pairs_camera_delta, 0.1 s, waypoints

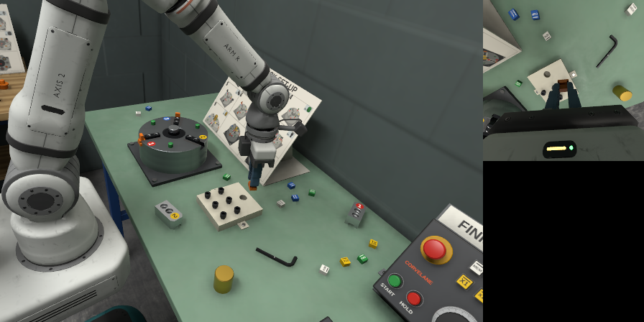R 30 42 783, -11 81 58, 18 59 -79, 14. Base. Camera 1474, 12 -81 -58

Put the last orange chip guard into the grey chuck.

position x=-58 y=-70 z=+62 rotation rx=-2.3 ry=+17.5 rz=+13.0 grip=-14 | base forward=+0 left=+0 turn_left=+0.0
